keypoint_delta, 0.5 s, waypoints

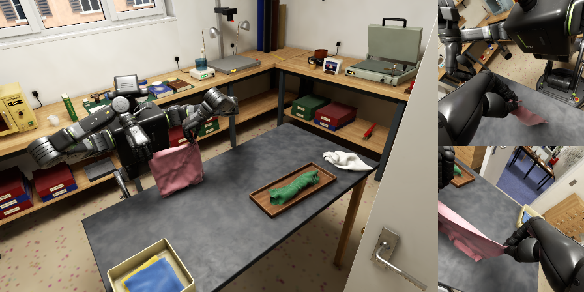R -333 588 869, 5 100 2, 58 -1 -81, 0, tips 15 43 125, 22 50 126, 7 51 127, -12 47 122, -27 49 109. L -161 588 995, -5 99 9, 100 5 2, 0, tips 15 -40 125, 21 -53 127, 2 -49 125, -12 -47 122, -28 -49 109. Base. Camera 823, -4 54 84, 100 8 0

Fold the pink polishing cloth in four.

R518535471489498513489501513t504535480i496479490m498486492r500500500l500500500 L513535477500500501500500501t505462480i498524489m503509495r500500500l500500500 B500500500
